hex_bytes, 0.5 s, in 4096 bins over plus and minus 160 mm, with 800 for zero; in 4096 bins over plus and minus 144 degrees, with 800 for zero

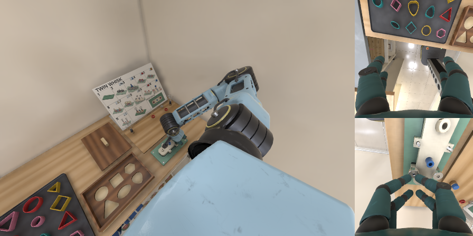R 4 611 352, 16 96 23, -83 0 56, 5, tips 19 -12 131, 19 10 131, -19 11 130, -19 -9 131. L -431 400 -225, 0 100 0, 56 0 83, 112, tips 19 66 131, 19 -66 131, -19 -66 131, -19 66 131. Base. Head -56 51. Camera 689, 0 77 64, 100 0 0

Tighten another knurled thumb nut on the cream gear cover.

7FE82D8017D081174FF777FC7F581780084281E80082481E8007AD81E800800800800800800000800800800800800800800800800800800800800800800800800
